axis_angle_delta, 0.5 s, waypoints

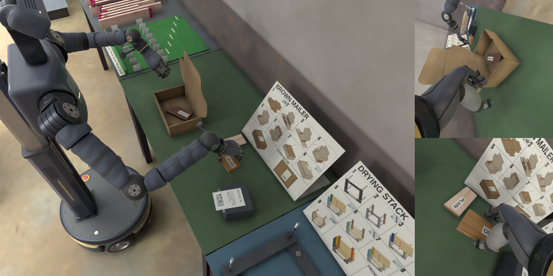R 620 -376 871, -4 2 -100, 99 12 -3, 54, tips 15 13 125, 21 82 126, 4 82 125, -13 82 121, -27 78 110. L 516 189 929, 50 -1 -87, -5 100 -3, 37, tips 15 -21 124, 21 -72 125, 4 -73 125, -13 -73 122, -27 -75 109. Base. Camera 261 -1010 1933, 24 57 -79, 92 -39 0

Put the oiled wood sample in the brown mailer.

right position: -7.3 17.1 6.0; rotation: 0.61 0.77 0.19 7.3; gripper: 3.9; thumb: 0.0 2.3 -0.3; index: 0.0 -1.3 -0.1; middle: 0.0 -0.8 -0.1; ring: 0.0 -0.2 0.1; little: 0.0 0.0 0.0
left position: 0.0 0.1 0.0; gripper: 3.7; thumb: 0.0 0.0 0.0; index: 0.0 0.0 -0.1; middle: 0.0 0.0 0.0; ring: 0.0 -0.1 0.0; little: 0.0 0.0 0.0
base: 0.0 0.0 0.0
